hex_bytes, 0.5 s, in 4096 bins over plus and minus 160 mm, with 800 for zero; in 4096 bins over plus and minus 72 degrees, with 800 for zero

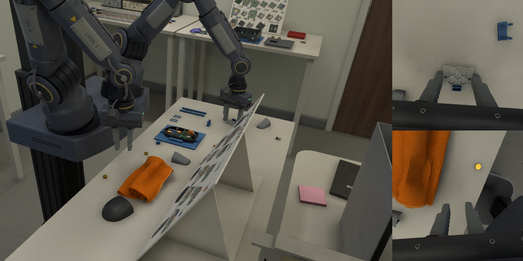R -169 538 836, 1 100 1, -100 1 -3, 24. L 182 601 1159, 0 100 0, -82 0 58, 47. Base. Camera 1413, 4 49 87, 100 -7 0

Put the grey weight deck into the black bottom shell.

A8B9F391A80080274FC7980580580880B7FF800A95800800800
